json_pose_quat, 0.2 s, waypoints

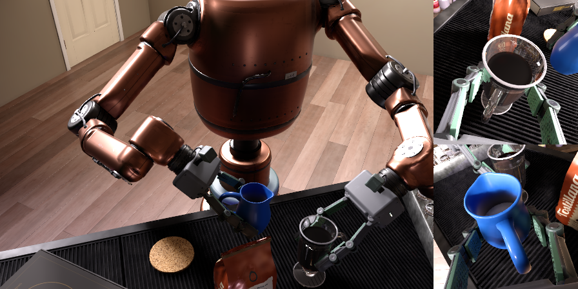R 623 -235 110, 50 65 -57, 79 -61 0, 72. L 730 -145 95, 7 -81 -59, -100 -9 0, 65. Camera 1168 -486 737, -77 24 -59, 31 95 -1
{"right": {"position": [0.623, -0.235, 0.110], "rotation": [0.205, -0.796, -0.392, -0.414], "gripper": 0.072}, "left": {"position": [0.730, -0.145, 0.095], "rotation": [0.308, 0.656, -0.602, 0.335], "gripper": 0.065}}

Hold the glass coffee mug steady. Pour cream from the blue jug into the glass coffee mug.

{"right": {"position": [0.628, -0.231, 0.120], "rotation": [0.153, -0.839, -0.333, -0.402], "gripper": 0.062}, "left": {"position": [0.731, -0.145, 0.095], "rotation": [0.307, 0.657, -0.601, 0.336], "gripper": 0.060}}
